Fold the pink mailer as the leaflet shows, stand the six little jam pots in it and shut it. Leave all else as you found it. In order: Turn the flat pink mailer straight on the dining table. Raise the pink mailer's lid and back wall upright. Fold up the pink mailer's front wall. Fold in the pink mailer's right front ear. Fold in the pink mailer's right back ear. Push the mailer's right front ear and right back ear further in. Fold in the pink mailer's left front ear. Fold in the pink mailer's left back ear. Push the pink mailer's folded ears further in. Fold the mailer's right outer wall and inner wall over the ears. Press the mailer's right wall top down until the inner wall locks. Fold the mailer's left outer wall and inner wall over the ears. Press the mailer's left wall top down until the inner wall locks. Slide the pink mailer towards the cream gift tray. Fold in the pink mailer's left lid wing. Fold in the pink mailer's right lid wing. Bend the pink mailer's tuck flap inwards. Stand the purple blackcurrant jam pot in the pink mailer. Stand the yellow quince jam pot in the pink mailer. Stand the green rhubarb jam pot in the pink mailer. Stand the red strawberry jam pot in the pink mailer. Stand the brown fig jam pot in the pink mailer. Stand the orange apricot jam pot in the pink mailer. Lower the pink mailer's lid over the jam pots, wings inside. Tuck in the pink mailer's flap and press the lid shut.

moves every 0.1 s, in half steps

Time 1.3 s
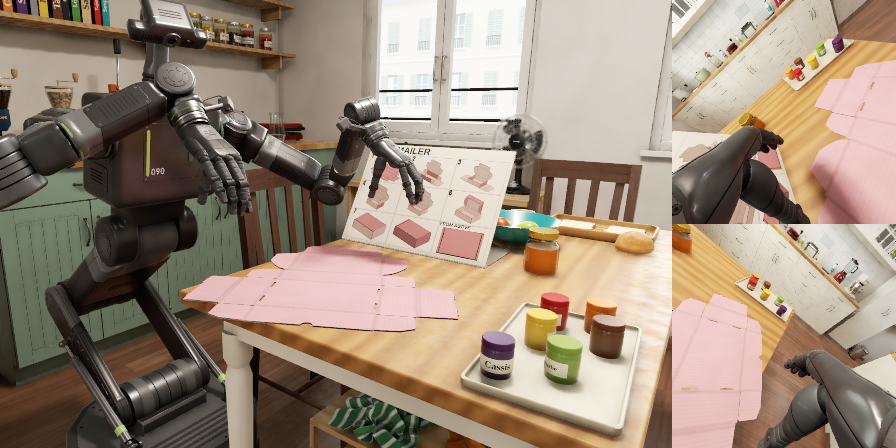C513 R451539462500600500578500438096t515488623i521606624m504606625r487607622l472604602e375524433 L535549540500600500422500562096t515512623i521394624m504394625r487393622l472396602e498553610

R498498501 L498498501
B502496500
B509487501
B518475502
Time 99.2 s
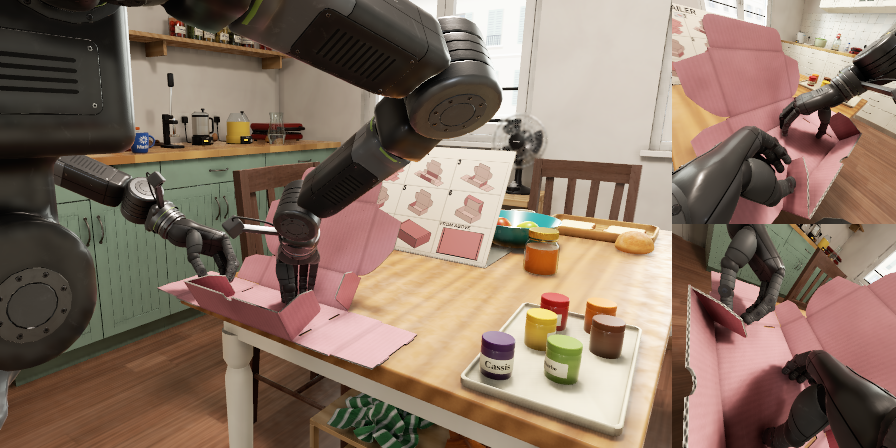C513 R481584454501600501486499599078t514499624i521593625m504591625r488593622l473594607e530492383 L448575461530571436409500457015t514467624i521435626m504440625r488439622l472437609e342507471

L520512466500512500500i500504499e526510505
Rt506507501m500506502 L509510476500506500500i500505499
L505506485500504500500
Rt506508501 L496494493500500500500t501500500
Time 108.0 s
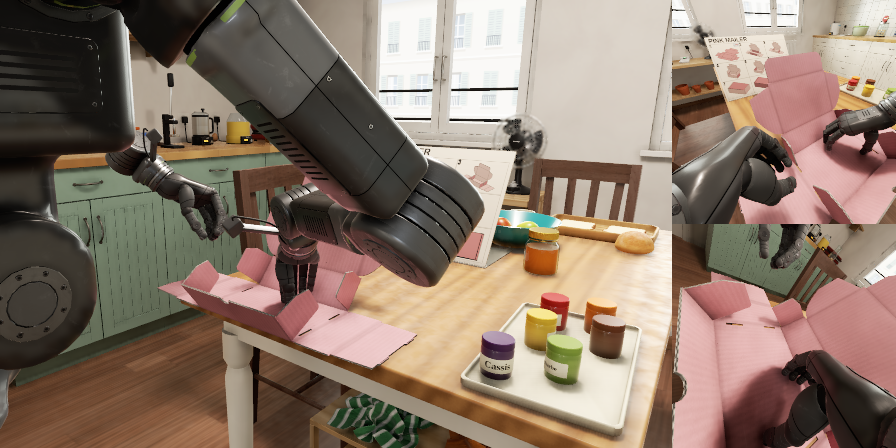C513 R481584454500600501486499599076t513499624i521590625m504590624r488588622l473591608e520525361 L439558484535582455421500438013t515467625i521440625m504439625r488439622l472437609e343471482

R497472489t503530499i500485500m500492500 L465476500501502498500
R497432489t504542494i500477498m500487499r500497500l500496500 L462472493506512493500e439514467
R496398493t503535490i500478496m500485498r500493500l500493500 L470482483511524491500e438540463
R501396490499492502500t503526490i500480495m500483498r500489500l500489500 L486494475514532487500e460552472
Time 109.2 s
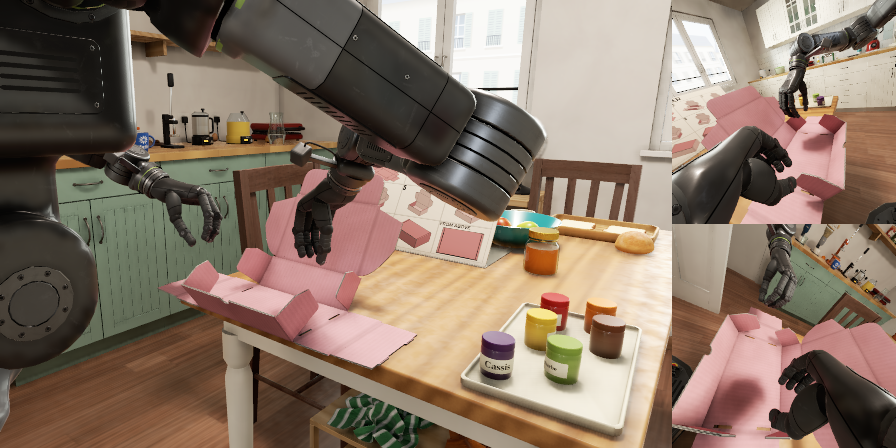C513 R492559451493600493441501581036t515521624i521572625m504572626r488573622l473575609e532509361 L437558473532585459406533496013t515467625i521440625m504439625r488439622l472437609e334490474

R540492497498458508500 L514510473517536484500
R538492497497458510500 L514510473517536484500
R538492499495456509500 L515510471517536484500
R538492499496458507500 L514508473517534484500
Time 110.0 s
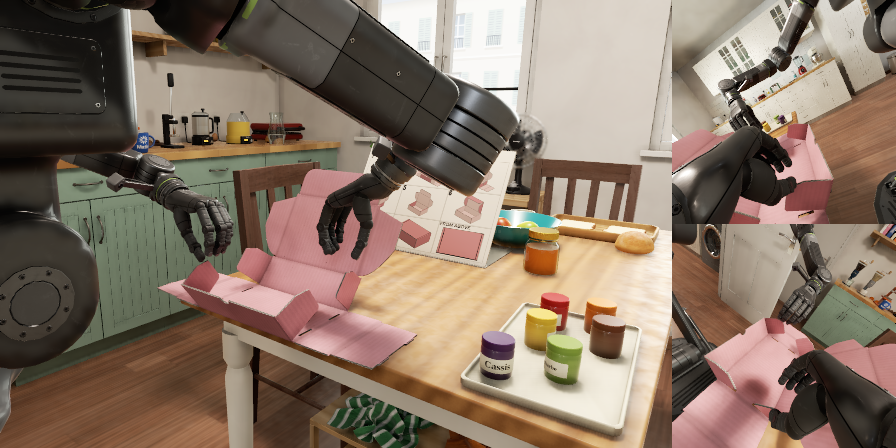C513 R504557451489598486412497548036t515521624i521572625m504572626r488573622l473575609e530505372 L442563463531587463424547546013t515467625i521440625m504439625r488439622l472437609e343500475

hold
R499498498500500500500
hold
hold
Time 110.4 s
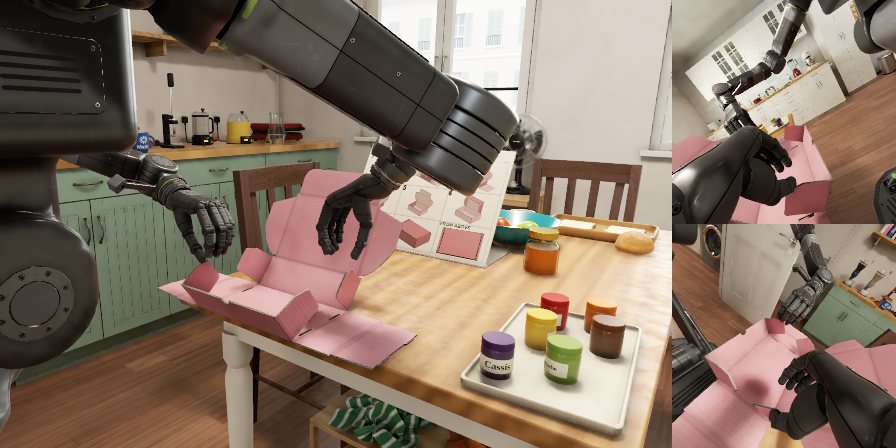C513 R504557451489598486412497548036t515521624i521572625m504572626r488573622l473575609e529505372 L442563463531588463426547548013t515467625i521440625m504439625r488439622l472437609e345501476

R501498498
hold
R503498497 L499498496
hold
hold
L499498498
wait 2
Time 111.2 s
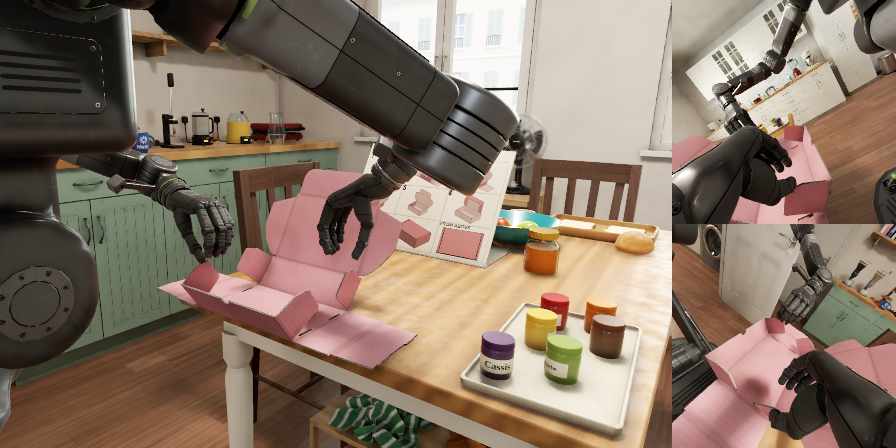C513 R504557450489598486412497548036t515521624i521572625m504572626r488573622l473575609e530505372 L442563463531588463426546548013t515467625i521440625m504439625r488439622l472437609e344500476

Lt502499500i500497501
Lt522494499i501485503m500490504r500497501
Lt542473487i503448495m499465506r498479504l497491501
Lt545456471i504435482m500433494r496450499l492474498
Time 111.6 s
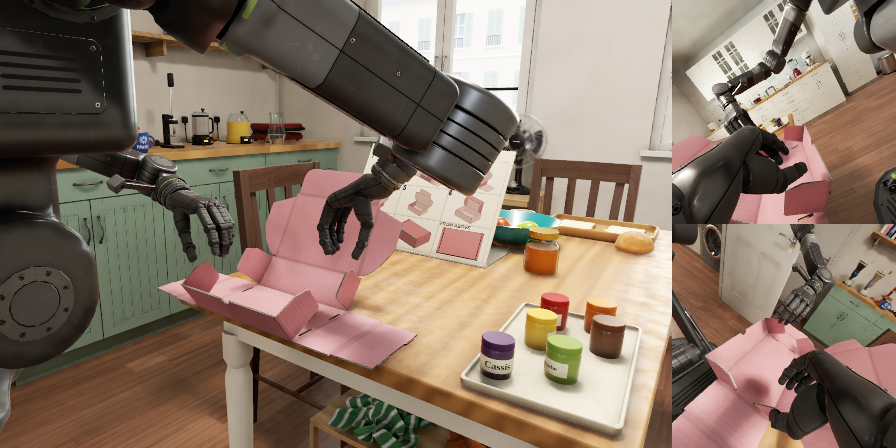C513 R504557450489598486412497548036t515521624i521572625m504572626r488573622l473575609e530505372 L442563463531588463426546548028t550451619i523403626m503414631r486425625l470431610e344500475

Lt525447459i504441471m501427477r496435485l487455487
Lt499454461r497445476l491454478
Lt490472476r499473483l495470480
Lt493489490i501495495m500490491r500489491l500487489
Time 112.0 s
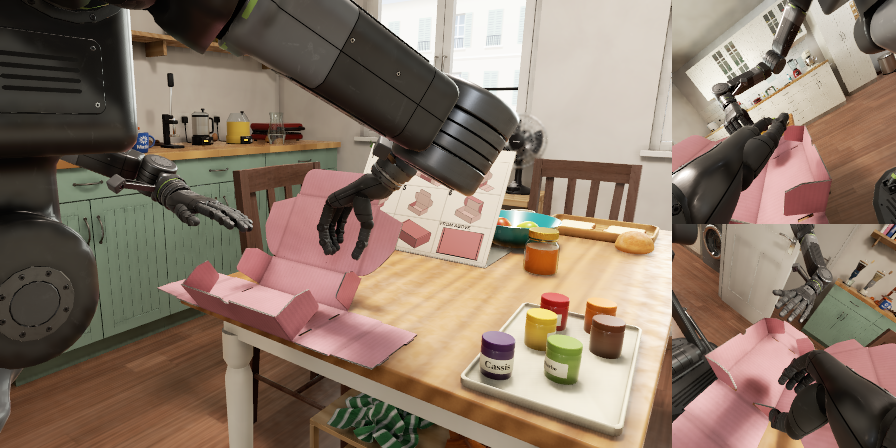C513 R504557450489598486412497548036t515521624i521572625m504572626r488573622l473575609e530505372 L442563463531588463426546548028t560398574i526358599m505352607r483362605l459381589e344500476

Lt494496499m500494494r500494493l501495495
R501504498 L501504498r500495494
R504520501 L499520496i500500499
R507536504 L500538494m500501500
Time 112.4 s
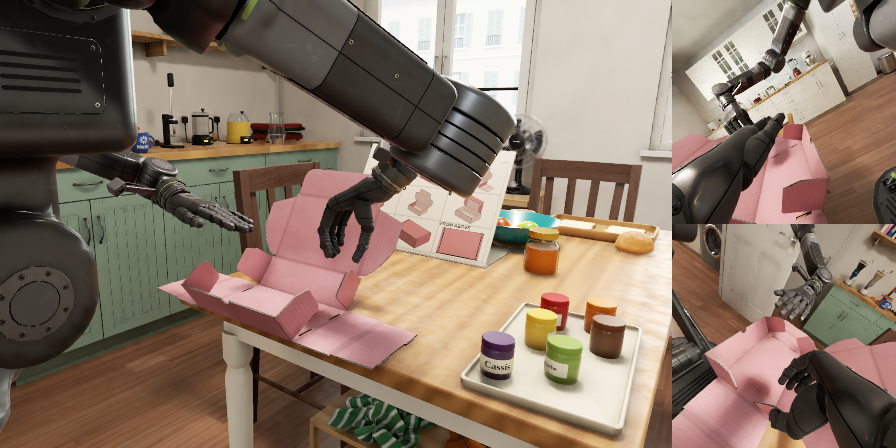C513 R505559451489598486412497548036t515521624i521572625m504572626r488573622l473575609e529506373 L442566462531588463426546548028t556396574i527357597m505350606r483358602l460377586e345501475

R508544507 L500554494m500501500
R508544507 L500556494m500496495
R508542507500500500500 L497550495
R507534504 L497534495i500500501
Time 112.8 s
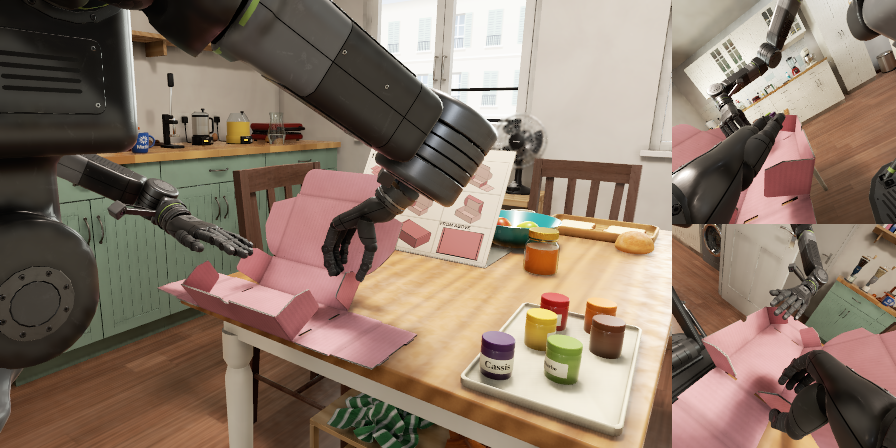C513 R506568452489598485412497548036t515521624i521572625m504572626r488573622l473575609e526509376 L442576462531588463426547548028t556396574i527356596m505350606r483358602l460377585e347507473

R503518503 L499516496
Lm500501500
R501498498 L501498498m500497496
Li500500499
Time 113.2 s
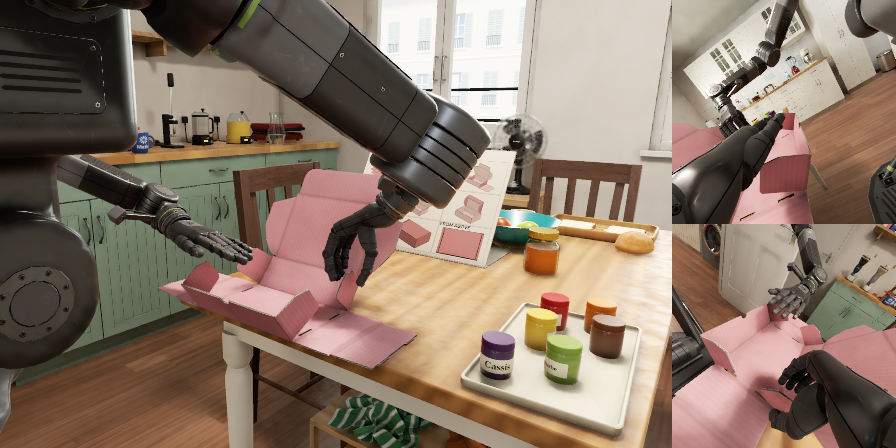C513 R507570453489598485412497548036t515521624i521572625m504572626r488573622l473575609e525509377 L442577461531588463426547548028t556396574i527356597m505351608r483358602l460377585e348509473

Rt500501500i500499500m500498499r500498500l500499500
Rt500505500i500496500m500494499r500495500l500496500 Li500500499
Rm500495500r500495500
Rt500504500i500496500m500496500r500495500l500496500
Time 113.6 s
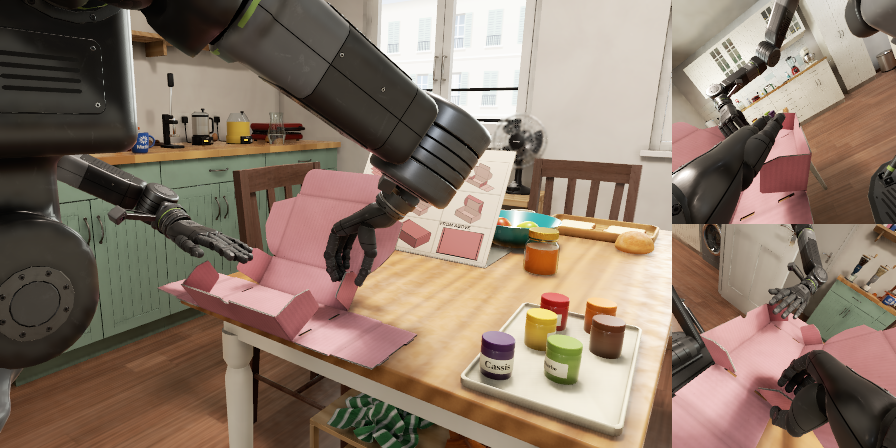C513 R507570453489598485412497548027t515526624i521568625m504567625r488568622l473571609e525509377 L442577462531588463426546548028t556396574i527357596m505350606r483358602l460377585e348509473

Rt500503500i500496500m500496500r500495500l500495500
Rt500503500i500496500m500495500r500495500l500495500
Rt500504500i500496500m500496500r500495500l500495500
Rt500504500i500495500m500495500r500495500l500494500
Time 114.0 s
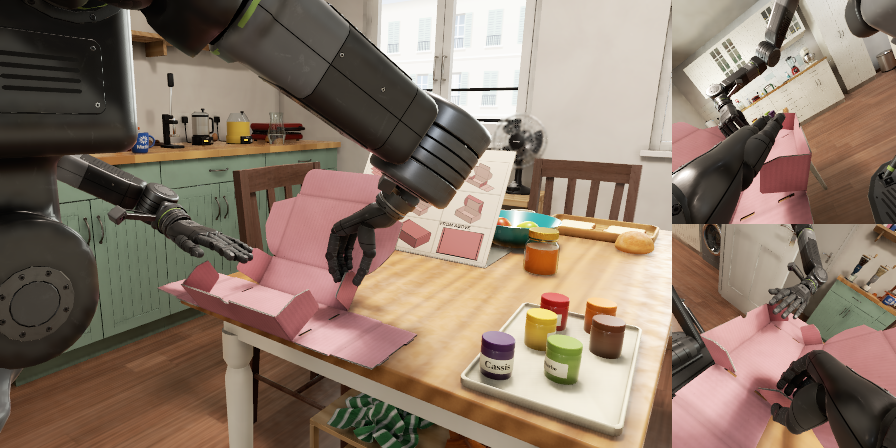C513 R507570453489598485412497548018t515530624i521563625m504562625r488562622l472565610e525509377 L442577462531588463426546548028t556396574i527357596m505350606r483358602l460377585e348509473

Rt500504500i500495500m500495500r500495500l500494500
Rt500504500i500495500m500495500r500495500l500494500
Rt500504500i500495500m500495500r500495500l500494500
Rt500504500i500495500m500495500r500495500l500494500
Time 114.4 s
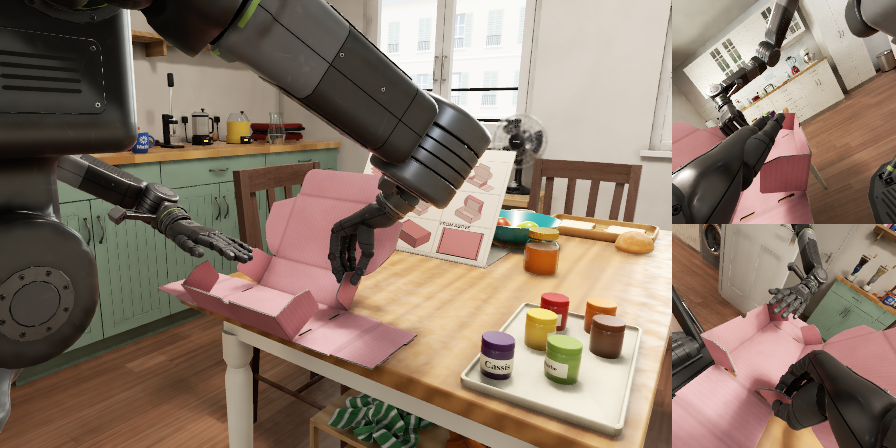C513 R507570453489598485412497548007t515535624i521557625m504555625r488555622l472557610e525509377 L442577462531588463426546548028t556396574i527357596m505350606r483358602l460377585e348509473

Rt500504500i500495500m500495500r500495500l500495500
Rt500504500i500495500m500496500
Rt500501500i500498500m500499500r500496500l500497500
Rt501509497i500496498m500498498r500498499l500497500
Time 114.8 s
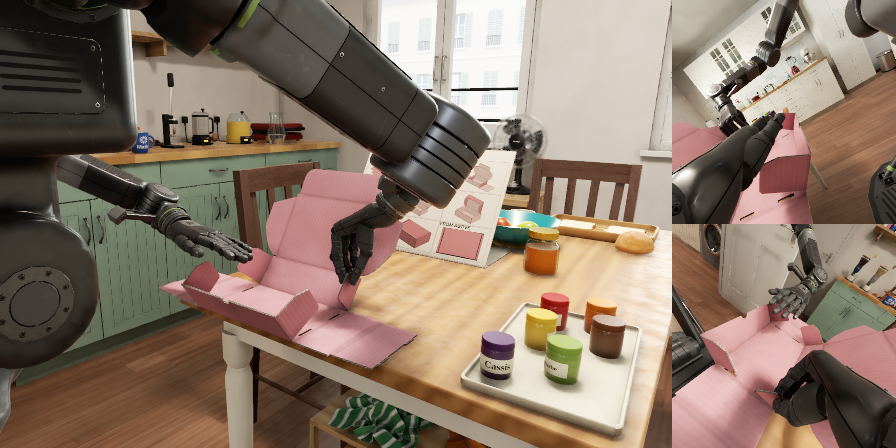C513 R507570453489598485412497548001t515536625i521552626m504552626r488552623l472552610e525509377 L442577462531588463426546548028t556396574i527357596m505350606r483358602l460377585e348509473

Rt502516493i500493496m501496497r500497498
Rt502520492i499491496m501495497r500496498
R499498498t501517493r500498499
R495500490510500493500i499489496m500495498l501499500
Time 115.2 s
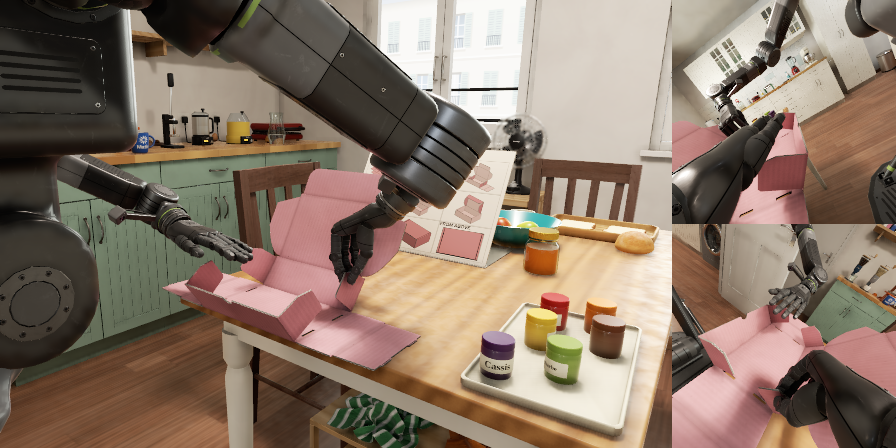C513 R506570453489598486412497548000t516539623i520553625m504552625r487550621l472550610e525509377 L442577462531588463426546548028t556396574i527357596m505350606r483358602l460377585e348509473

R489502482522500483500i500489495
R483506472532500476500e534510420
R481508472535500475500
R481510472535500475500
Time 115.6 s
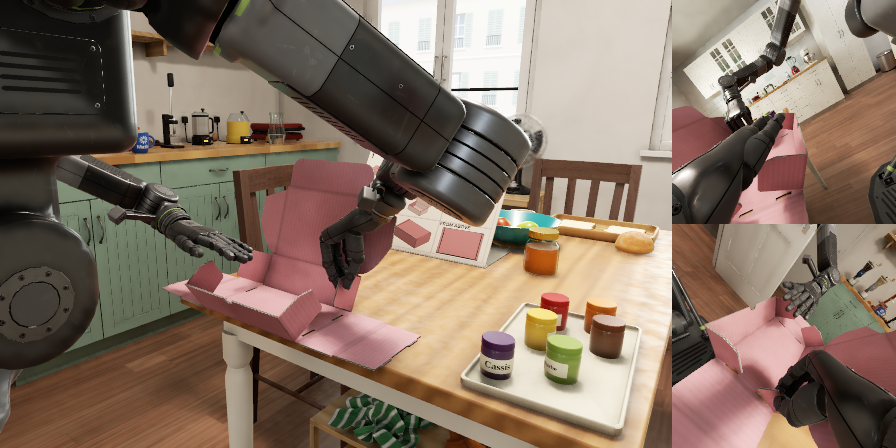C513 R504571449505600506412502548000t516539623i521552625m504551625r487550621l473550610e530511364 L442577461531588463426546548028t556396574i527357596m505350606r483358602l460377585e348509473

R483510474534500477500
R482514476534500477500
R482516476534500477500
R484518477533500474500
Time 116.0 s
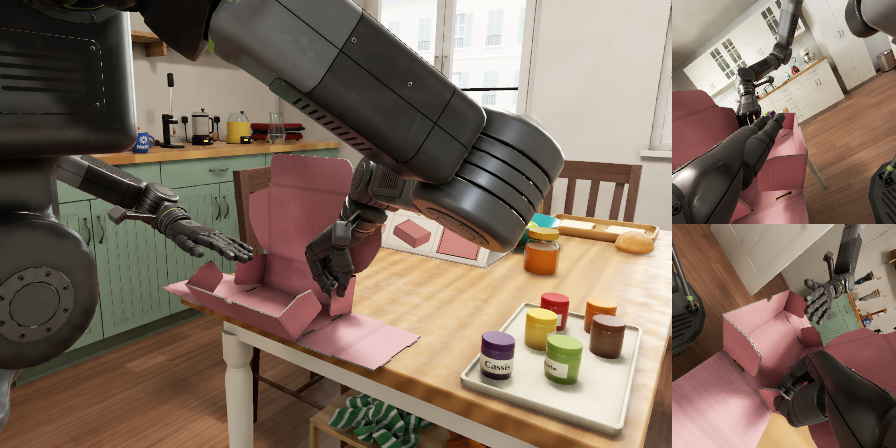C513 R501574446521594528413505549000t516539623i521552625m504551625r487550621l473550610e532514351 L442577461531588463426546548028t556396574i527357596m505350606r483358602l460377585e348509473

R486518477532500476500
R490512485523498484500
hold
R498500499503500497500
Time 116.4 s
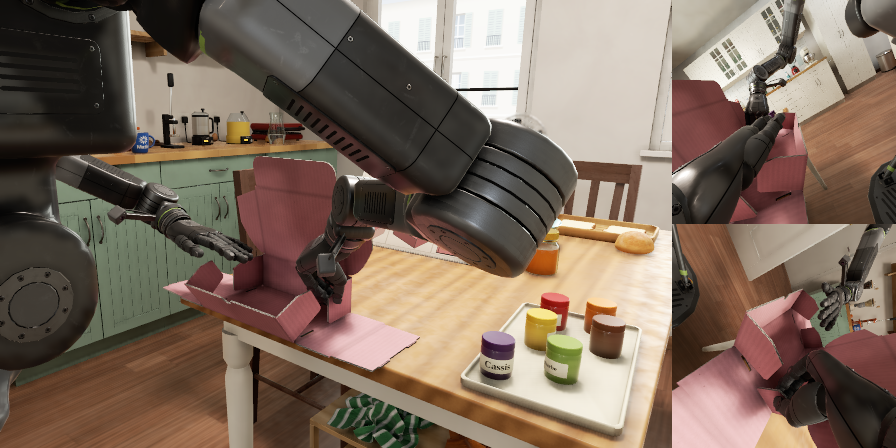C513 R500576444529587540413507549000t516539623i521552625m504551625r487550621l473550610e531516343 L442577461531588463426546548028t556396574i527357596m505350606r483358602l460377585e348509473

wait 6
R500500500
hold
hold
L506516502500502500500e516506503
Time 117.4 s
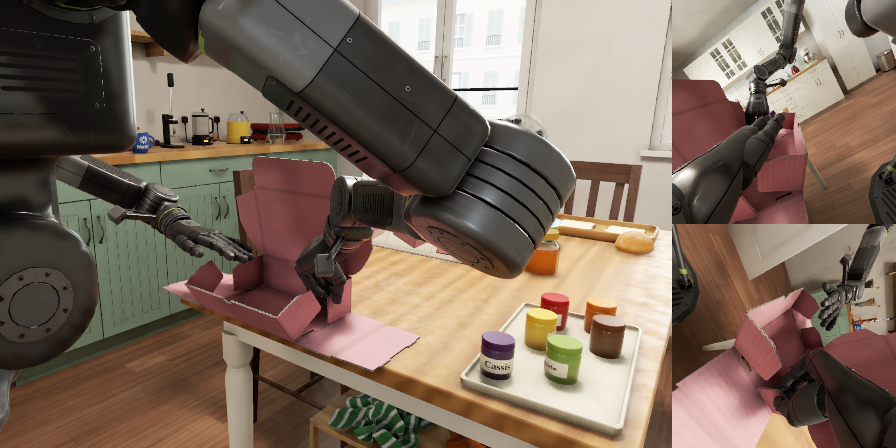C513 R500576444530587540413508549000t516539623i521552625m504551625r487550621l473550610e530516343 L442577461531588463426546548028t556396574i527357596m505350606r483358602l460377585e348509473

L510532503500504500500
L510536503
Rt500516494r501498499 L508528502500504500500
L504518501
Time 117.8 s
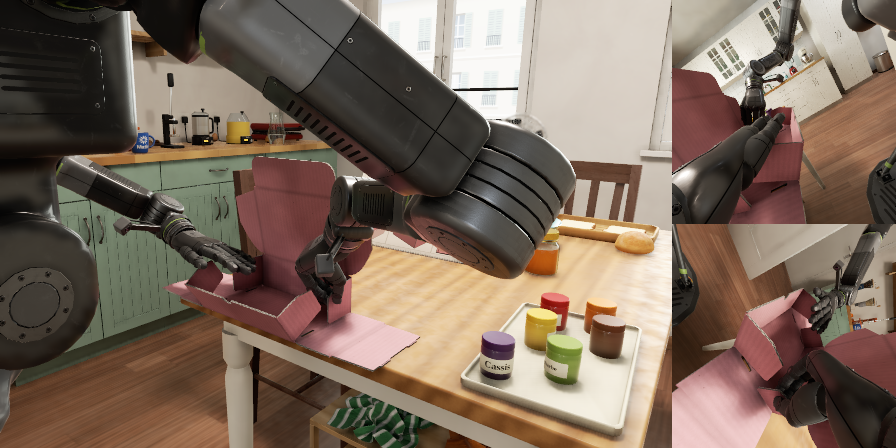C513 R500576444530587540413508549000t516539623i521552625m504551625r488550621l473550610e530516343 L443583462530588462427547550028t556396574i527357596m505350606r483358602l460377585e353512472

L502512501
Rr500499500 L503508503
L507504506
L509502511
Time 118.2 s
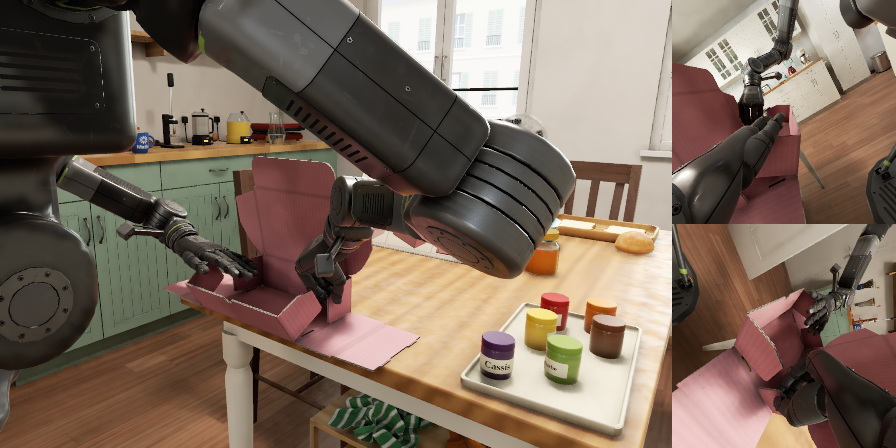C513 R500576444530587540413508549000t516539624i521552625m504551625r488550621l473550610e530516343 L444585463530588462427547550028t556396574i527357596m505350606r483358602l460377585e355513472

L511500514
L511502514t499500500
L511502512
L509502511
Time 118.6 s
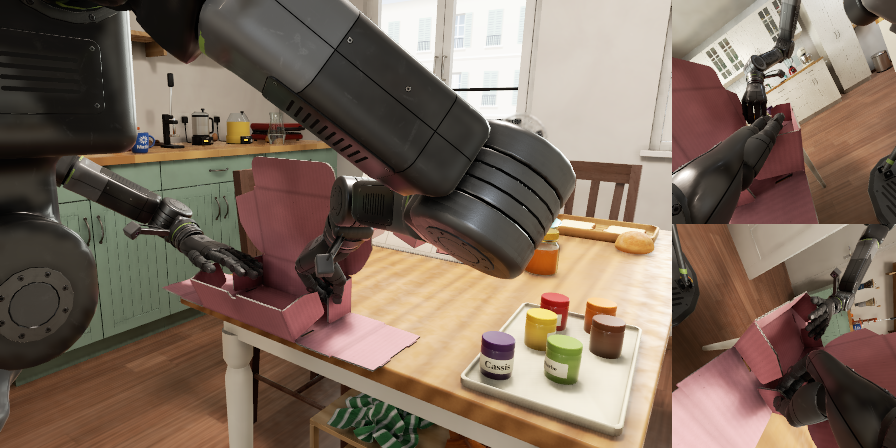C513 R500576444530587540413508549000t516539624i521552625m504551625r488550621l473550610e530516343 L446586465530588462427547550028t555396574i527357596m505350606r483358602l460377585e358514472

L509504511t499500500
L509504511t499499500
L511504512t501500500
L511504512t499500500
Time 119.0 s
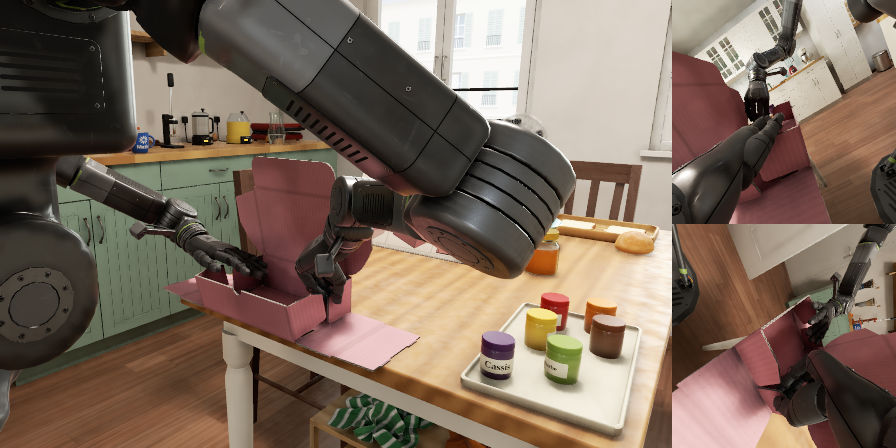C513 R500576444530587540413508549000t516539624i521552625m504551625r488550621l473550610e530516343 L448586468530588462427547550028t555396574i527357596m505350606r483358602l460377585e361515472

L511506512t500500501
L509506511e514512494
L507508510t500500501
L508508507t500500501
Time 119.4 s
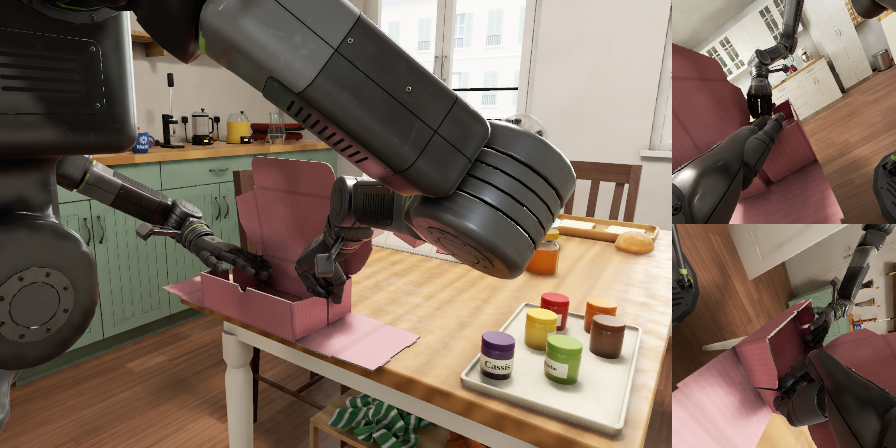C513 R500576444530587540413508549000t516539624i521552625m504551625r488550621l473550610e530516343 L450588470530588462427547550028t556396574i527357596m505350606r483358602l460377585e364517472

L510508501
Lt501501500
hold
Lt501501501
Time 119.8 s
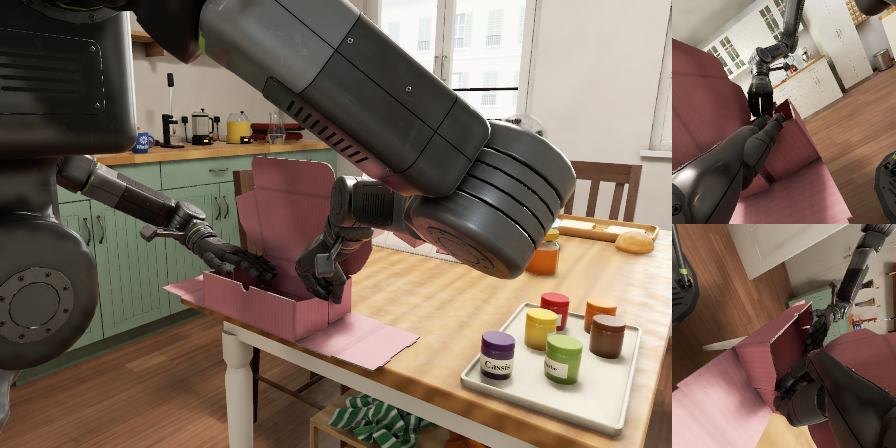C513 R500576444530587540413508549000t516539624i521552625m504551625r488550621l473550610e530516343 L451588471530588462427547550028t555396574i527357596m505350606r483358602l461377585e366517472

Lt499500501
Lt501501501l499500499
L501504496
L506504493t501501501
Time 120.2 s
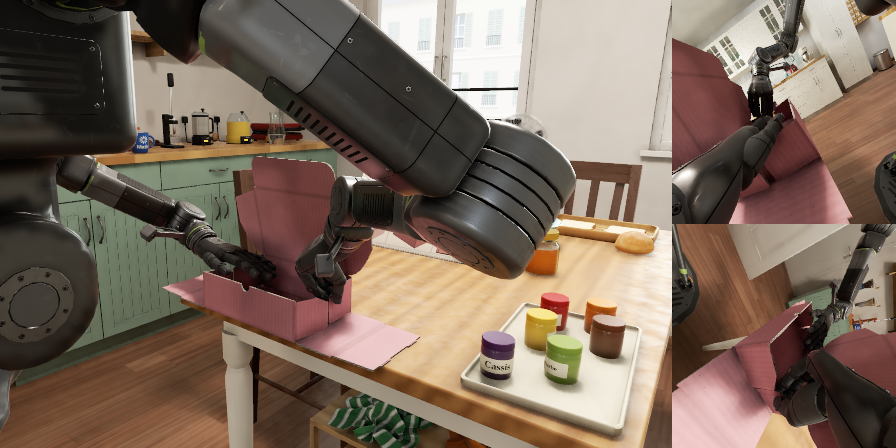C513 R500576444530587540413508549000t516539624i521552625m504551625r488550621l473550610e530516343 L451588471530588462427547550028t555396574i527357596m505350606r483358602l460377585e366518472

L510504488t500500501
L510504486l500499500
Rt499517494r500498499 L512506487t500500501
L512506489t500501501l501501501
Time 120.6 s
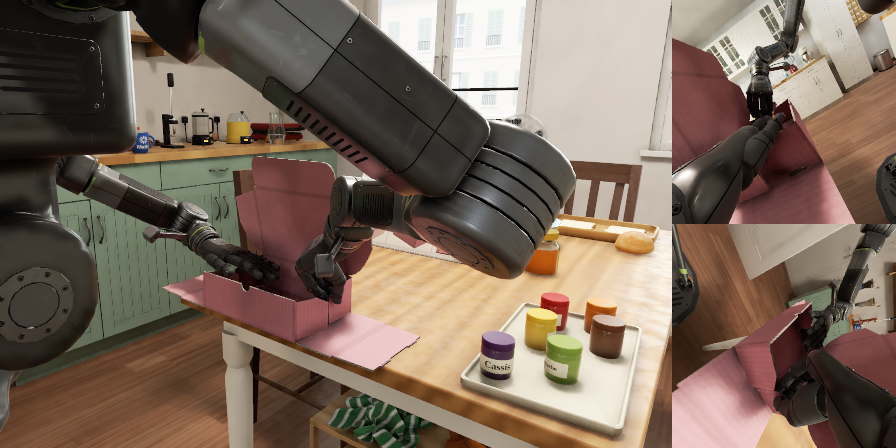C513 R500576444530587540413508549000t516539624i521552625m504551625r488550621l473550610e530516343 L453588469530587462427547550028t557396574i527357596m505350606r483358602l459376584e367518471

L514506489t501501501m500501500l501500500
L514506487t499500501m500497496
L512506489l500501500
Ll500501500
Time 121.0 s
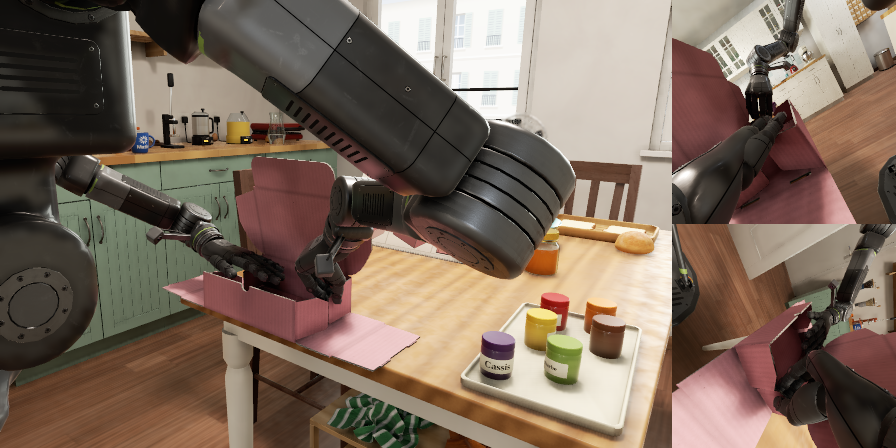C513 R500576444530587540413508549000t515539624i521552625m504551625r487550621l473550610e530516343 L456588467530588462427547550029t559397574i527357596m505351607r483358602l460377585e368519471

Ll500501501
Lt497500501
Lt496499501
Rt499513495i499492497m500496498 Lt495499501
Rt500504498i500497499m500499499r500499500
Rt500499500i500501500m500501500r500501500 Lt496500502l499499499
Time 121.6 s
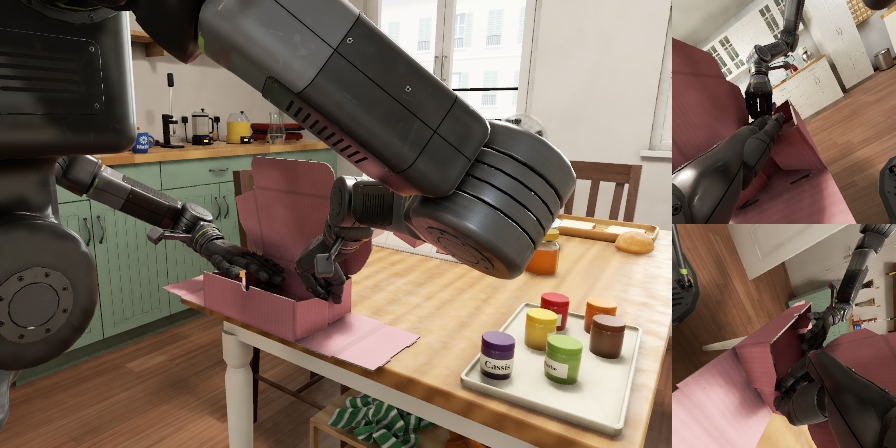C513 R500576444530587540413508549000t515539624i521553625m504552625r487550621l473550610e530517343 L456589467530588462427547550028t555396574i527357596m505350606r483358602l461378586e368519471

Rt500499500i500501500m500501500r500502500l500502500 Lt497500502
Rt500499500i500502500m500502500r500503500l500503500 Lt497500502
Rt500498500i500502500m500503500r500503500l500504500
Rt500494500i500506500m500507500r500507500l500507500 Lt498500501
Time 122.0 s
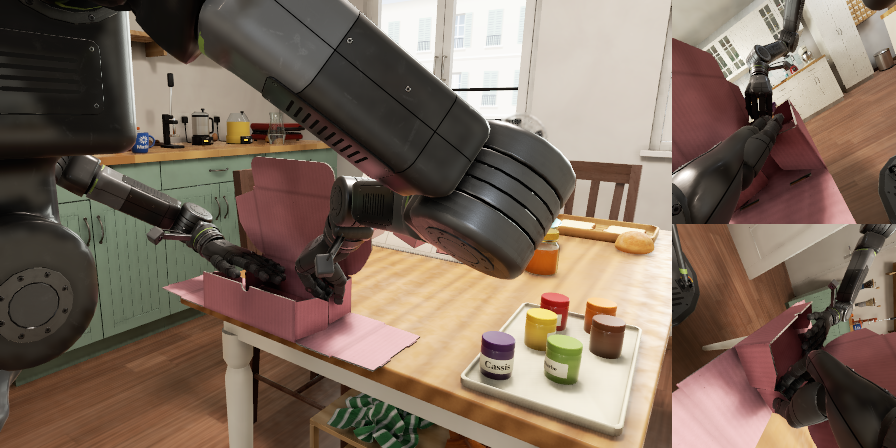C513 R500576444530587540413508549003t516536624i521555625m504554625r487553621l473552610e530516343 L456589467530588462427547550027t553396575i527357596m505350606r483358602l460377585e368519471

Rt500489500i500511500m500513500r500510500l500517500 Lt499500501
Rt500485500i500516500m500516500r500514500l500519500 Ll501501501
Rt500486500i500516500m500515500r500516500l500514500 Lt499500501
Rm500510500r500514500l500510500 Lt499500501
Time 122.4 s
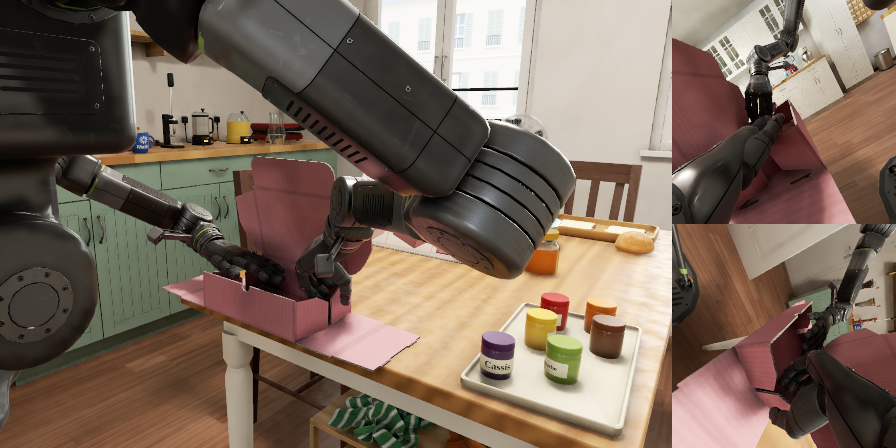C513 R500576444530587540413508549035t515521624i521572625m504571625r487568621l473572610e530517343 L456589467530587462427547550028t555396575i527357596m505350606r483358602l460378585e368519471

Rl500507499
hold
Lt498500501
hold
Lt499500501
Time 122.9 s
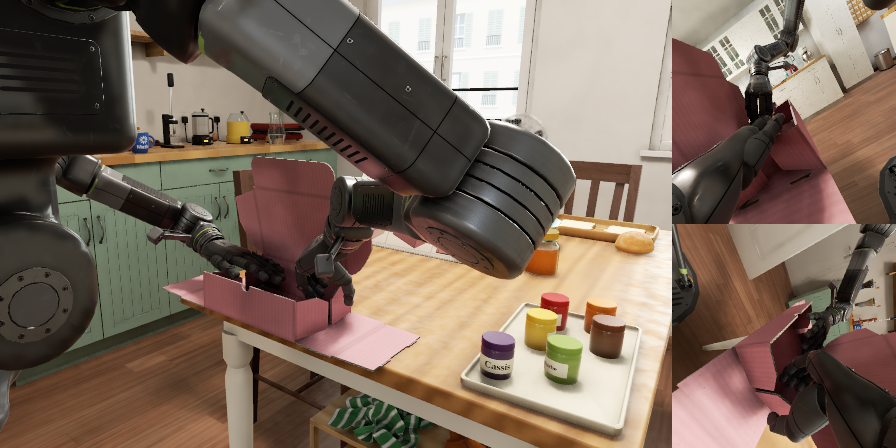C513 R500576444530587540413508549044t515517624i521576625m504576625r487577621l473579609e530517343 L456589467530588462427547550028t555396574i527357596m505350606r483358601l461378586e368519471

R500496500
R497476495
R495456490 Lt500500501l499499499
R493440481501504502500
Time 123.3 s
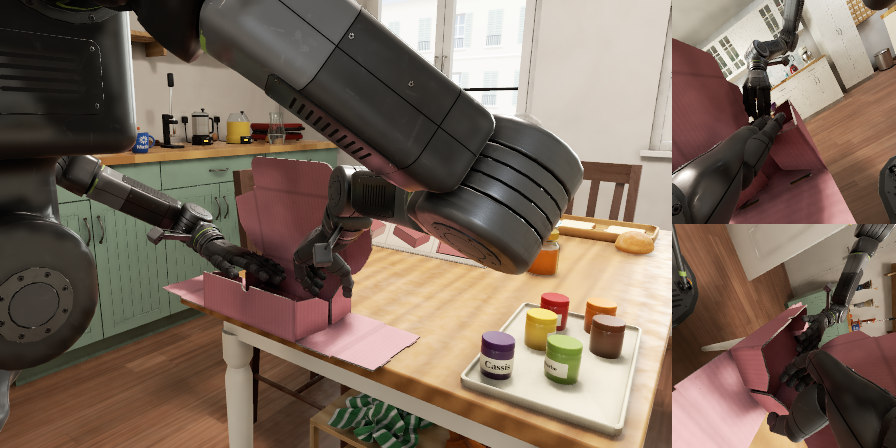C513 R499571443530587540413508549044t515517624i521576625m504576625r487577621l473579609e531515342 L456589467530588462427547550029t558397574i527357596m505350606r483358601l460377585e368519471

R493440475505510506500 Lt500501501
R495450467510520509500 Lt499500501
R500462465514528510500 Lt498500501
R503474461515532513500
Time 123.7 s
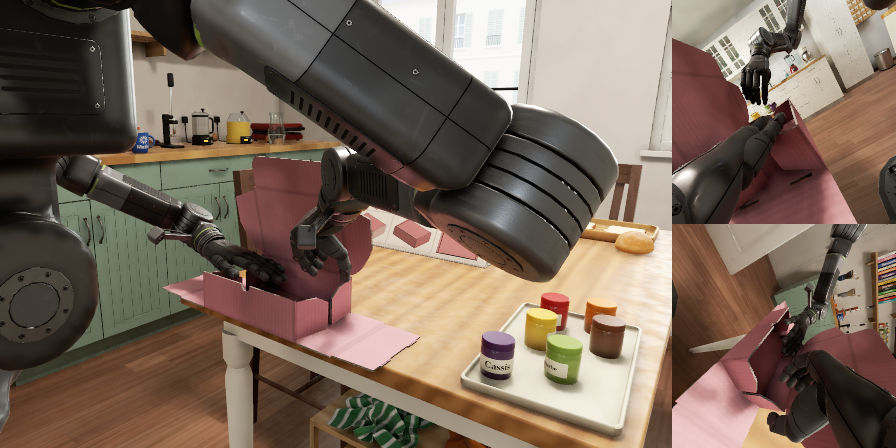C513 R499562437531586541421499561044t515517624i521576625m504576625r487577621l473579609e532514334 L456589467530588462427547550028t556396574i527357596m505350606r483358601l460377585e368519471

R505482462517532513500 Lt497500501
R504486464517534513500 Ll501501501
R504488464518534511500 Lt498500501
R504486466516532511500 Lt498500501
